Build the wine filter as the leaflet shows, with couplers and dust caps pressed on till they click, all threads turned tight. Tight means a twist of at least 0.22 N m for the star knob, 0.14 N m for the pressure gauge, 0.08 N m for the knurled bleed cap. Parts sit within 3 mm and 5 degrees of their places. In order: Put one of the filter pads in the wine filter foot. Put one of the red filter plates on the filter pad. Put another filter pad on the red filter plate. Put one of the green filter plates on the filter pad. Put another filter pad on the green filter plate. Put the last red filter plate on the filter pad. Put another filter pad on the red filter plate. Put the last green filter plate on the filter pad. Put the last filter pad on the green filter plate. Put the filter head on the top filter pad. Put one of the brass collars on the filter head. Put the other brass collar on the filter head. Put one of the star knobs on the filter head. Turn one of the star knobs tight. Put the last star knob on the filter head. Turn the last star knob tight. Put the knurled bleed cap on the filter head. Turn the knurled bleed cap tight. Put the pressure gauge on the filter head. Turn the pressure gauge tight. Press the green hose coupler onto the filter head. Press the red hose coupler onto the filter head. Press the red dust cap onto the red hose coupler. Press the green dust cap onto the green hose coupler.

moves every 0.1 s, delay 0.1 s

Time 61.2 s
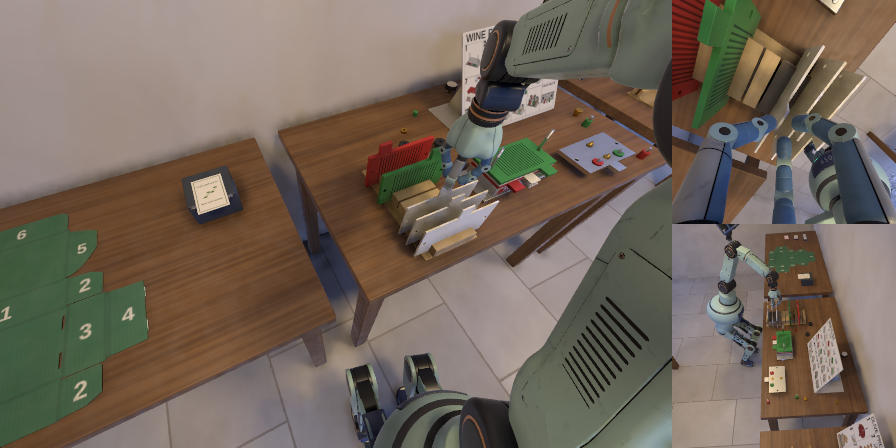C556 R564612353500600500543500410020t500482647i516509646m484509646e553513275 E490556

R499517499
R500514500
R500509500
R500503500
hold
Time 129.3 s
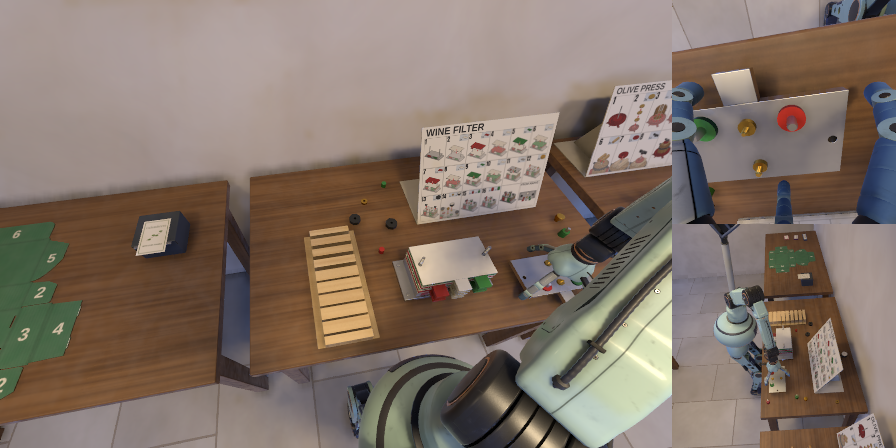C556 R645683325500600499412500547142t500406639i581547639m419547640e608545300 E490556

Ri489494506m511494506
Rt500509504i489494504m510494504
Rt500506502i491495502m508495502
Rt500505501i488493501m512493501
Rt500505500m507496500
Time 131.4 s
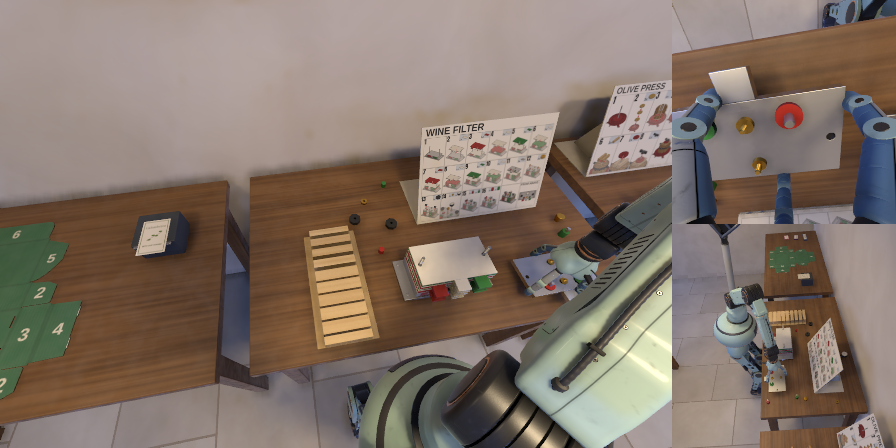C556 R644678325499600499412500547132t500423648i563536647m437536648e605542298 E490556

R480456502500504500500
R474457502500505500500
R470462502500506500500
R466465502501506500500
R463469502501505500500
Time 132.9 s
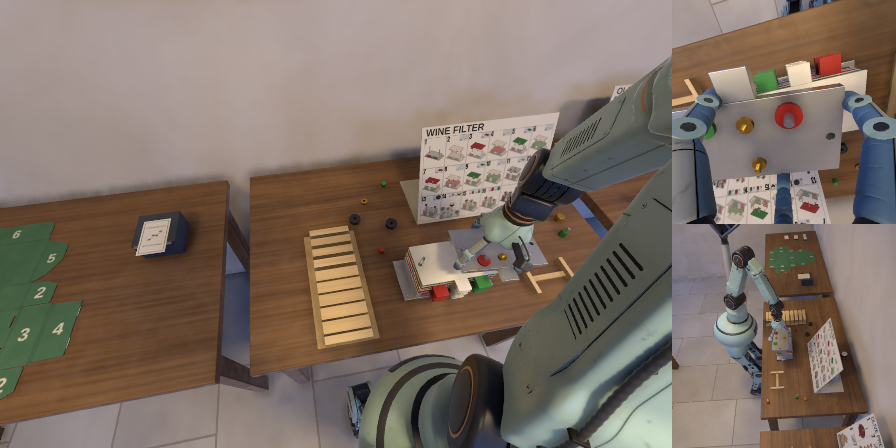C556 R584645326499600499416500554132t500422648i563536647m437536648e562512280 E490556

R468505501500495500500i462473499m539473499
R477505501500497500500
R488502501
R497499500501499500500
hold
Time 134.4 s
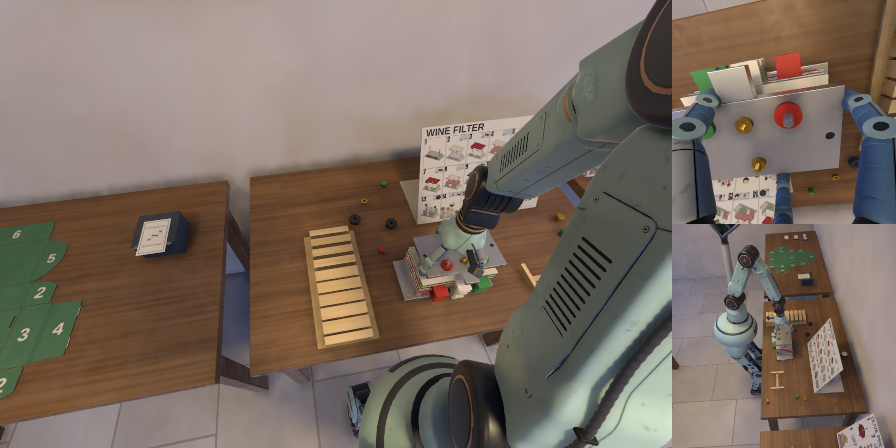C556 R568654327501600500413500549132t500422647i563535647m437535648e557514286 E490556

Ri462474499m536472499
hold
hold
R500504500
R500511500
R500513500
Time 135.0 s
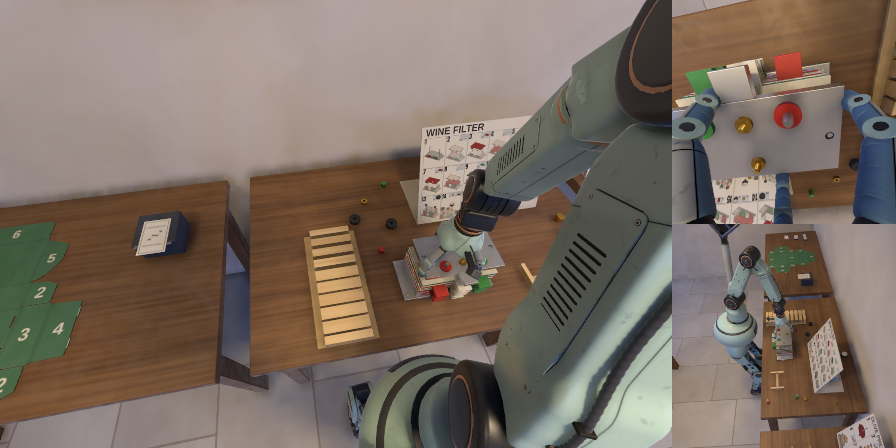C556 R568656327501600500413500549132t500421647i563534648m437534648e558515289 E490556

R501512500
R501509500
R500509499t500532505i463474499
Rt500531505i458478499m543478499
hold
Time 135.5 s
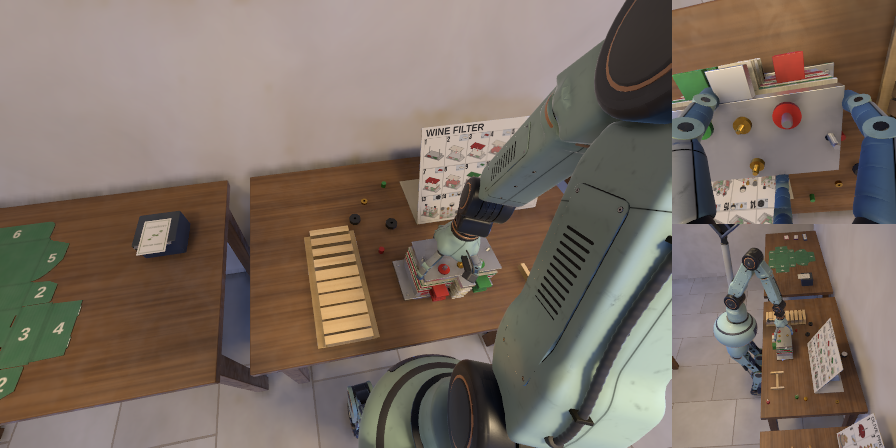C556 R568660328501600501413500549132t500420647i562534647m437533648e559518293 E490556

hold
R500505500499500499500
R500502500498500499500
R499499500
R499497500498500499500
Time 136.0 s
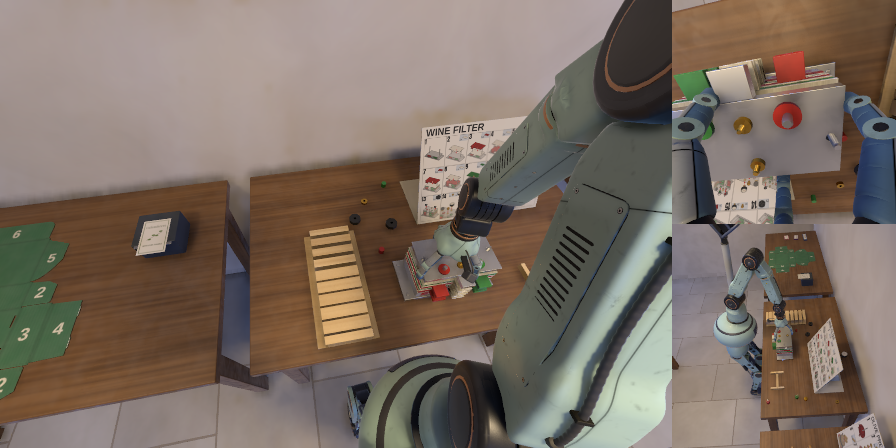C556 R568660327502600500413501549131t500421647i561536648m438535648e558518293 E490556

R500494500
R500491500
R500493500500499499500
hold
R500498500
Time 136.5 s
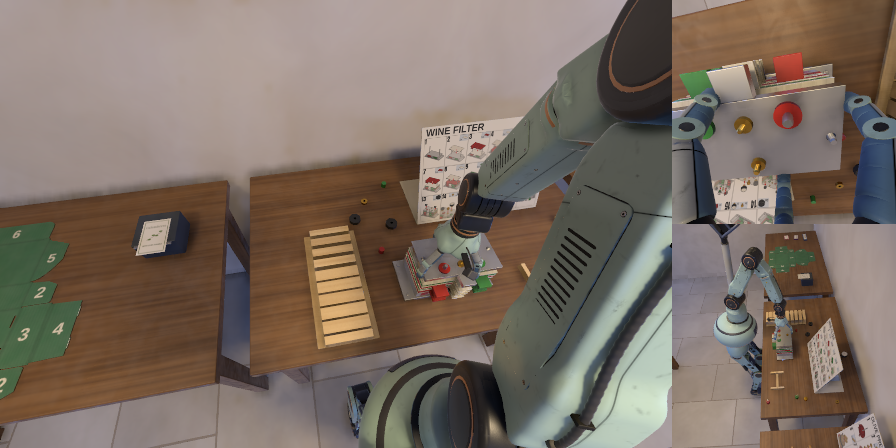C556 R568658327502600499413503549131t500421647i561536648m438535648e558517292 E490556

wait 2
R500501500
R500504500501500499500
R500506500
R501505500501500499500
R501505500i459476498m540476499
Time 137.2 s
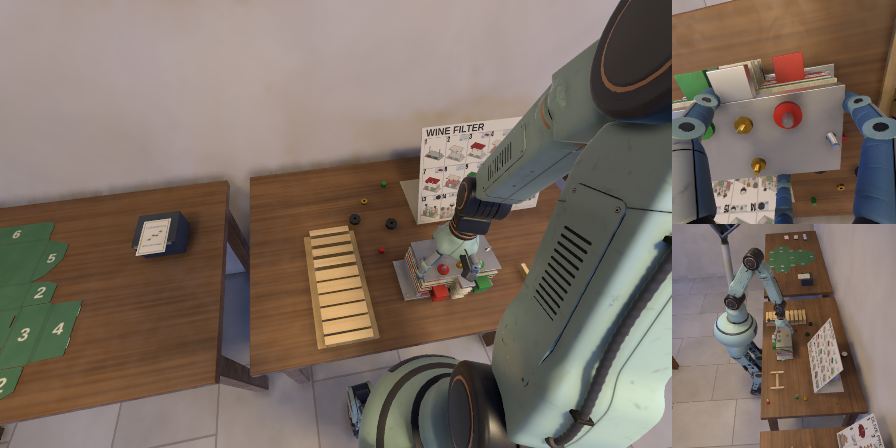C556 R568661327503600499413503549131t500421647i561536648m438535648e558518294 E490556

R500506500
hold
hold
R500501500i461474498m539475499
R500499500500500502500
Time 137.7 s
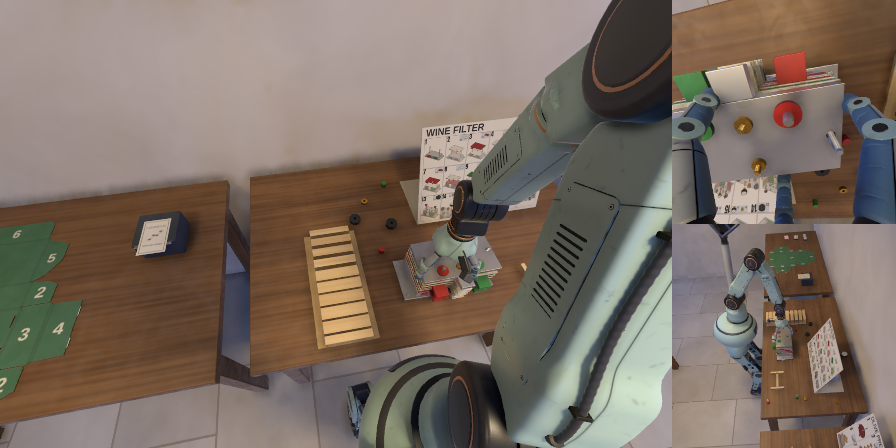C556 R569662328505600499413504549131t500421647i560537648m439535648e558519295 E490556

R500497501500500503500
R500495501
R500493501499501503500
R500493500
R500495500
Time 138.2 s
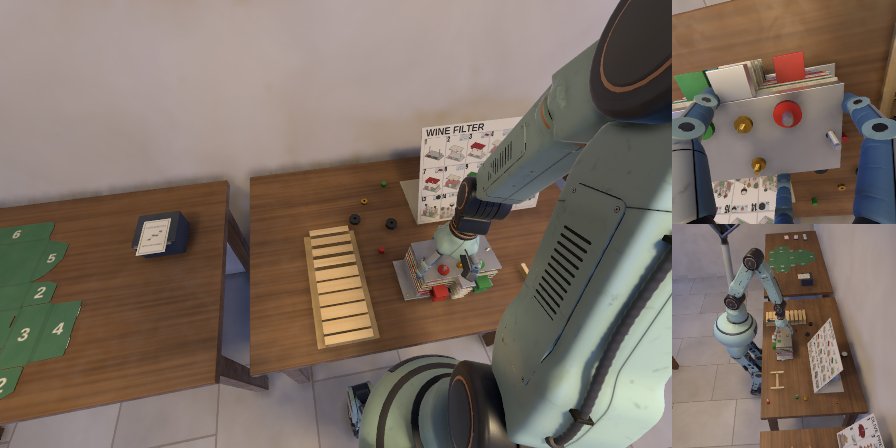C556 R568660328502600499413502550131t500421647i560536648m439535648e559518293 E490556

hold
hold
R500501500
R499505500501500498500i461473498m538474498
R499506500
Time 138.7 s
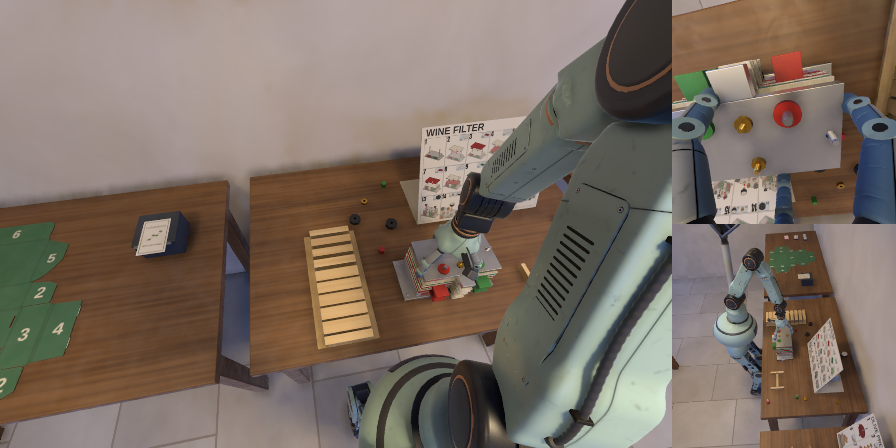C556 R568660328500600498414501550131t500420647i560536648m439535648e559518293 E490556

R500508500
hold
Ri463472498
hold
hold
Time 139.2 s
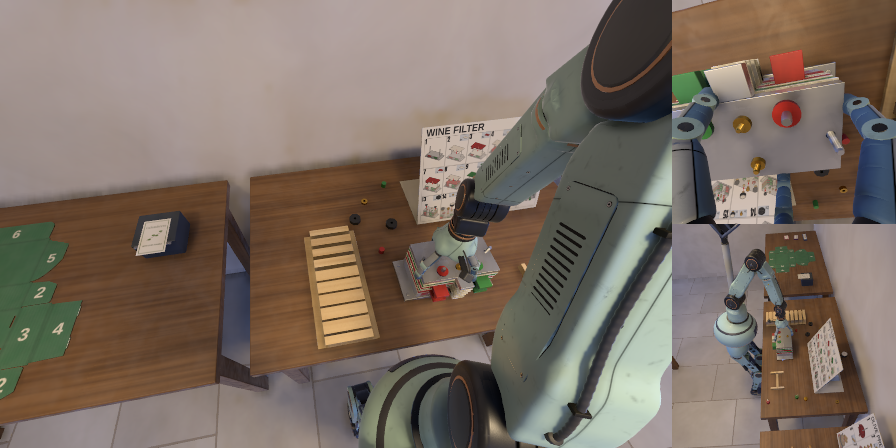C556 R568663328502600499414502550130t500419647i559536648m439534648e559520296 E490556

R500501500500500501500t500516504i482485502m519487502
Rt500499500i499500500m500500501
Rt500498500i502501500m498501500
Rt500497500i503502500m497502500
Rt500495499i509504500m492505499
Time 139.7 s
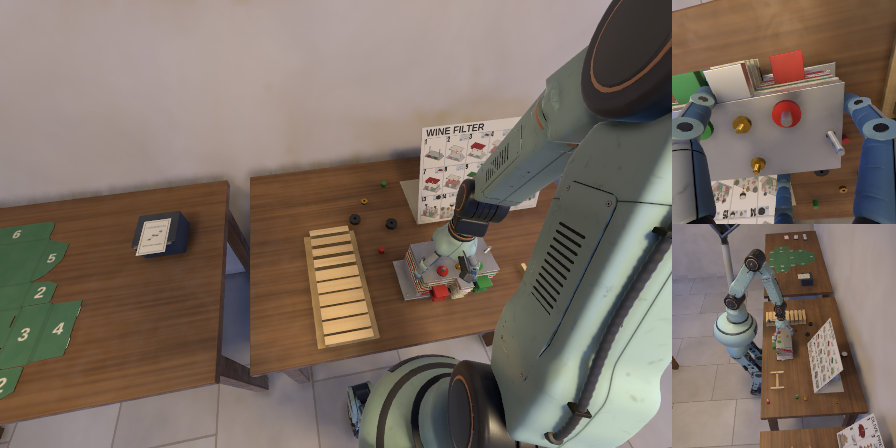C556 R568663328501600499414502550135t500417646i561537648m438536648e559520296 E490556

Rt500497499i510504499m491506498
Rt500500499m494504498
Rt500503501
R500496500t500503501i501500499
R500487500
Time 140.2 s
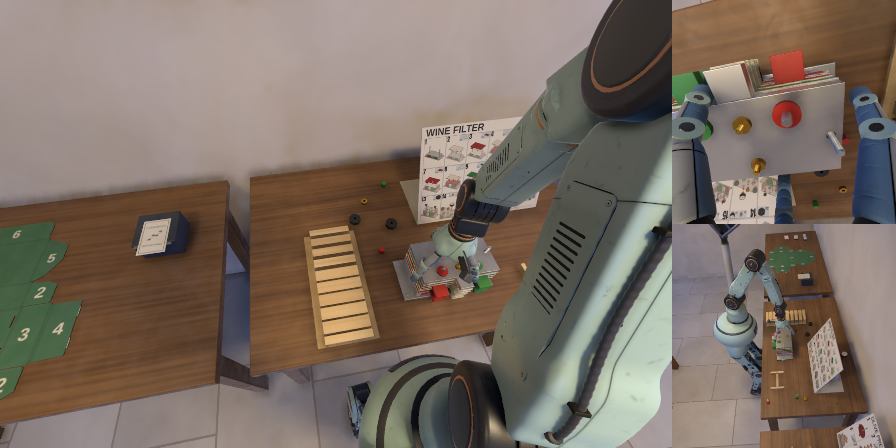C556 R568663328501600499414502550142t500414645i572542647m429541646e559520296 E490556

R500477499m499500500
R500470499t500501500
R500467500
R500469500
R500478500
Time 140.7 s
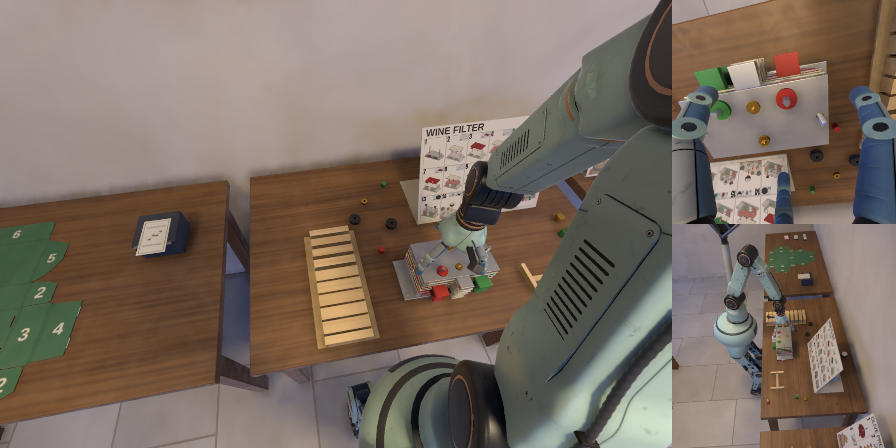C556 R568650328501600499414501550142t500417646i572542646m427542646e557513284 E490556

R500490500
R500498501
hold
hold
hold
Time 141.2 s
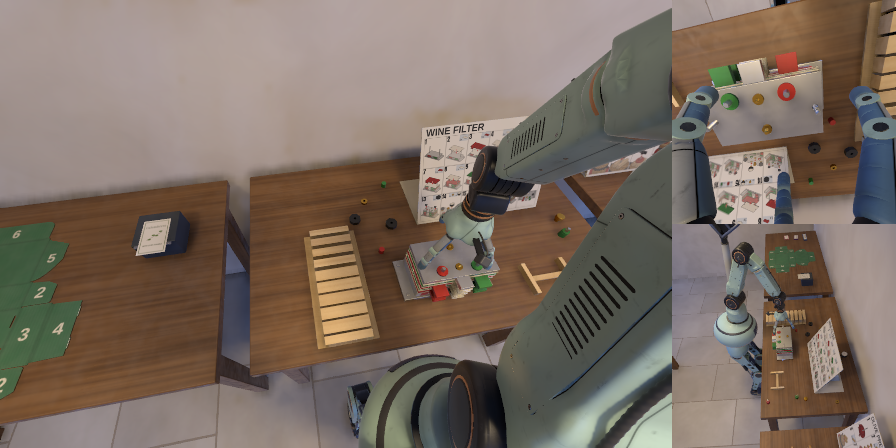C556 R568644328501600499414501550142t500417646i572542646m428541646e556511278 E490556

hold
Rm501500500
Rt500501500i499499500
Rt500501501i499499501
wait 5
R494500509500497500500t500512500i489494500m511493501
R487501519500494500500
R484506523500494500500t500510499i491495499m510494500
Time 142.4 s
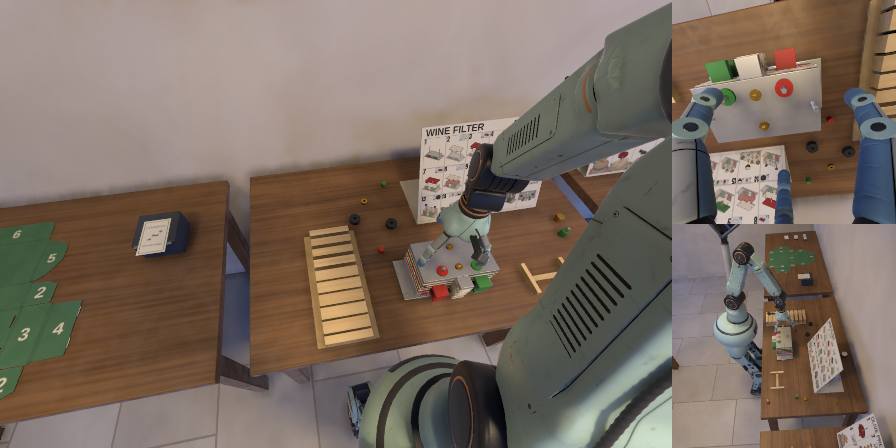C556 R566644330501600499412502548134t500425647i565538648m435538647e555511280 E490556

R485510523500495500500t500507499i492495499m509495499
R486512523500495500500t500506500i491494500m509495500
R485513523500495500500t500505500i490494500m510495500
R485513523501495501500t500506500i490494500m510494500
R486513523501495501500t500507500i490494500m510494500
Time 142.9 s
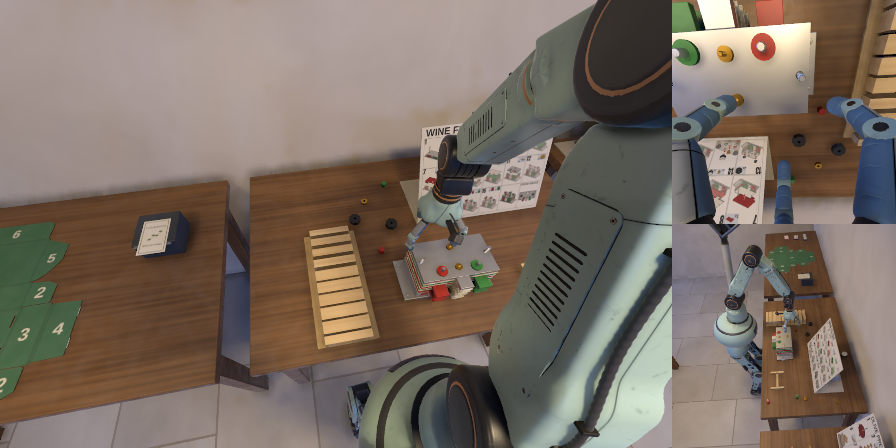C556 R558650343502600498408502539104t500436647i551529647m450529647e553517291 E490556

R486513523501495500500t500508500i490494500m510494500
R486513523500495500500t500509500i490494497m510494497
R486512523500496500500t500509500i489494493m510494493
R486512523501496501500t500509500i489494488m510494489
R486512523501495501500t500509498i489494489m510494489
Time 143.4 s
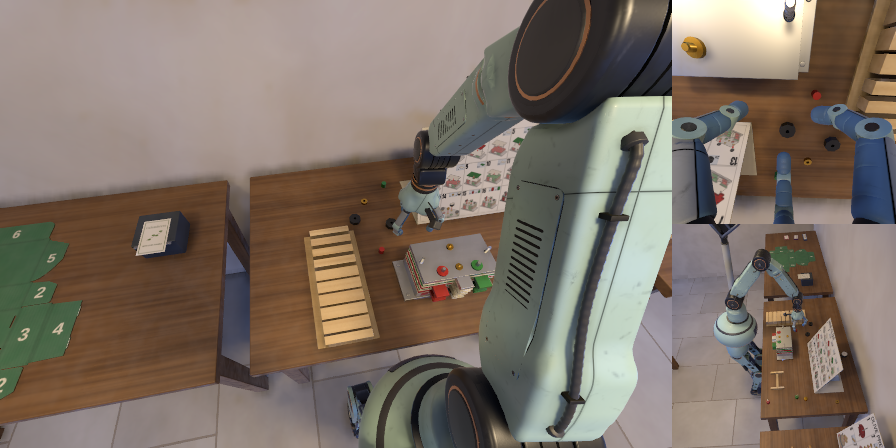C556 R550657356501600499405502530070t500449647i534519642m466519642e550524303 E490556

R486512524501495500500t500512493i491495493m510495493
R485512524501495500500t500512489i497498497m503499496
R486511523500496500500t500512489i496498499m503499499
R486511524500496500500t500510493m503498500
R486511524501495501500t500508496m503498500
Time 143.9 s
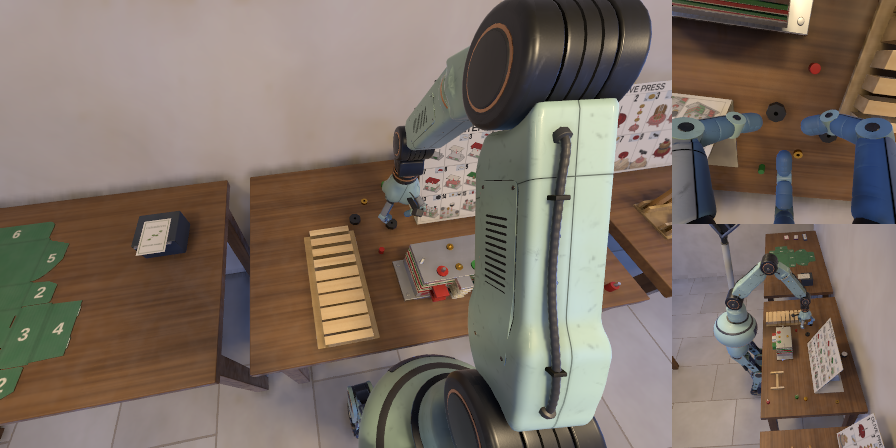C556 R542664369501600499402502522043t500468635i524514633m475514633e546533313 E490556

R486510524501495501500t500501502i497498499m503498499
R486510524501496500500t500502500i489494494m510494494
R485511524501496500500t500499499i500500501m500499500
R486511523500495500500t500504498i501501501m499500501
R486511523500495500500t500502499i505503503m495503503
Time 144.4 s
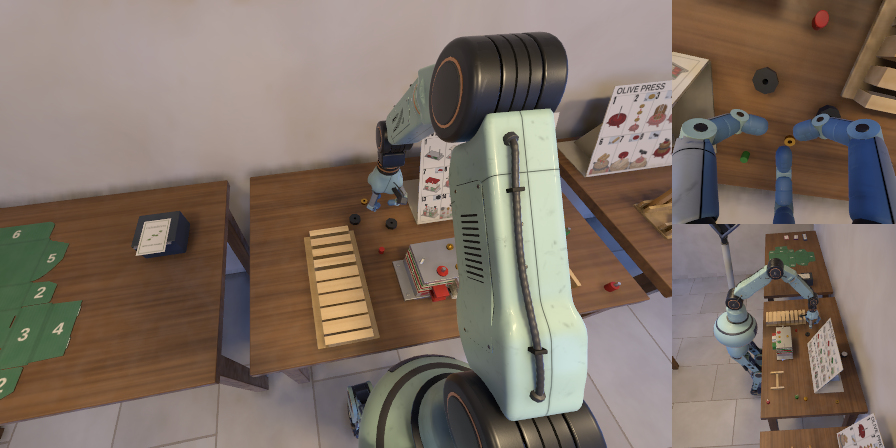C556 R534670382501600499401501513030t500473633i518511631m481510631e542543321 E490556

R486511524501496500500
R486511524501496500500
R486512522501495501500
R487514520501494501500i501500500
R489514517500495500500
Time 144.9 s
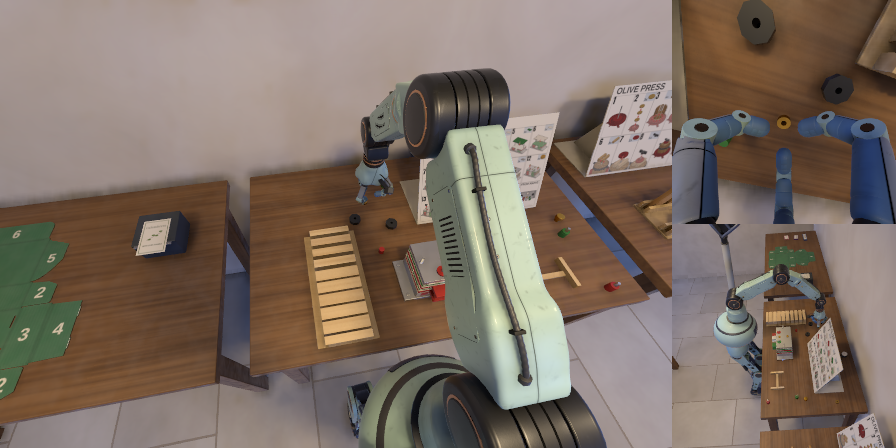C556 R527676395500600500400500504034t500475632i521513633m478513633e538556329 E490556

R494508510500497500500
hold
hold
R500500499
hold
